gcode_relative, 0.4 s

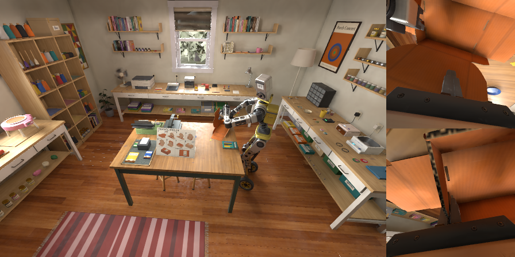R 470 -125 33, 50 3 -87, -7 100 0, 2. L 493 42 184, 40 -15 -91, -1 99 -17, 0. Base. Camera -3 1769 1234, 37 -74 -56, -89 -45 0

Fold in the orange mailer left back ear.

T1 G91 G1 X0.0 Y0.0 Z0.0 A0.0 B0.0 C0.0 S3.3
T2 G91 G1 X-10.9 Y86.9 Z-24.1 A-9.0 B4.3 C-2.5 S0.0
